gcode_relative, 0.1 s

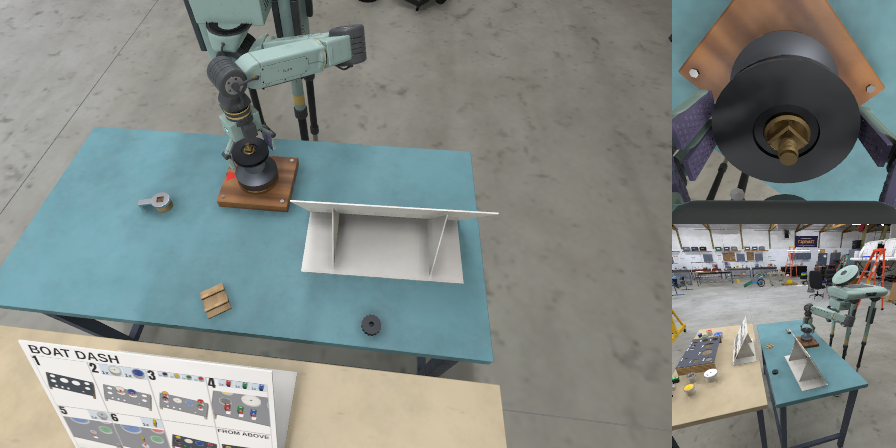R 552 98 129, 1 -1 -100, 72 -69 1, 110. Base. Camera 1204 421 858, -52 -8 -85, -10 99 -3

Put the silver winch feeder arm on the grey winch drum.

G91 G1 X0.0 Y0.0 Z0.0 A0.0 B0.0 C0.0 S114.3
